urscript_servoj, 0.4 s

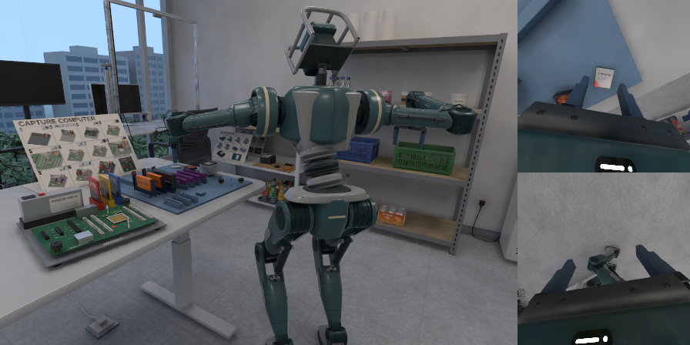R joints 94 135 -79 131 -82 102 -118, 140 -498 167, 1 1 -100, -91 -42 -1, 110. L joints 48 72 -44 73 78 -91 84, 438 561 52, 1 0 -100, 100 -2 1, 52. Torso joints 293. Base. Camera -1053 460 413, 94 -20 -28, -20 -98 3
servoj([1.6335, 2.3483, -1.3706, 2.2840, -1.4338, 1.7721, -2.0576]) # right
rq_move(0) # right
servoj([0.8376, 1.2633, -0.7714, 1.2754, 1.3542, -1.5913, 1.4741]) # left
rq_move(134) # left
set_torso([0.293])
set_base([0.000, 0.000, 0.0000])

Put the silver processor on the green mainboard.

servoj([1.6332, 2.3475, -1.3675, 2.2833, -1.4318, 1.7743, -2.0571]) # right
servoj([0.8485, 1.2524, -0.7801, 1.2644, 1.3484, -1.5908, 1.5343]) # left
